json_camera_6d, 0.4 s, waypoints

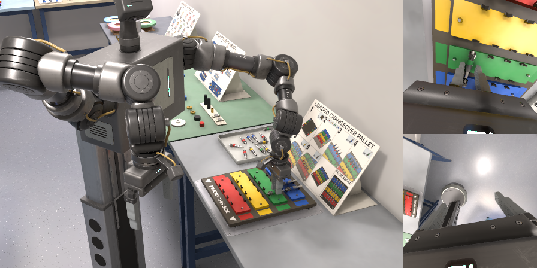R -108 163 1031, 1 87 49, -52 42 -74, 110. L 283 206 1763, 2 87 49, -34 -46 82, 24. Base. Camera 1107, -1 -87 -49
{"right": {"position": [-0.108, 0.163, 1.031], "rotation": [0.855, 0.245, -0.458, -0.519, 0.424, -0.742], "gripper": 0.110}, "left": {"position": [0.283, 0.206, 1.763], "rotation": [-0.940, 0.182, -0.289, -0.341, -0.456, 0.822], "gripper": 0.024}, "base": [0.000, 0.000, 0.000]}

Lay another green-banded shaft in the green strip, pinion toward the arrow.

{"right": {"position": [-0.109, 0.163, 1.031], "rotation": [0.855, 0.245, -0.458, -0.519, 0.424, -0.742], "gripper": 0.110}, "left": {"position": [0.271, 0.142, 1.790], "rotation": [-0.575, 0.410, -0.708, -0.818, -0.273, 0.506], "gripper": 0.024}, "base": [0.000, 0.000, 0.000]}
